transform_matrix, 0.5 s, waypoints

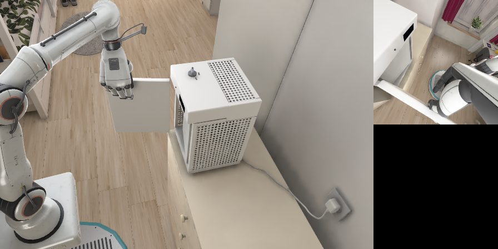R 488 284 314, 21 31 -93, -26 -89 -36, 11, tips 21 44 177, 22 89 178, 9 62 105, -14 57 94, -31 55 85. Camera 385 -548 1031, 26 62 -74, 94 -34 5
matrix: 0.941 -0.261 0.213 0.488 -0.319 -0.895 0.312 0.284 0.109 -0.362 -0.926 0.314; gripper: 0.011; thumb: 0.021 0.044 0.177; index: 0.022 0.089 0.178; middle: 0.009 0.062 0.105; ring: -0.014 0.057 0.094; little: -0.031 0.055 0.085

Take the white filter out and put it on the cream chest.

matrix: 0.942 -0.259 0.213 0.482 -0.317 -0.894 0.317 0.265 0.108 -0.366 -0.924 0.359; thumb: 0.021 0.043 0.176; ring: -0.015 0.057 0.094; little: -0.030 0.055 0.084
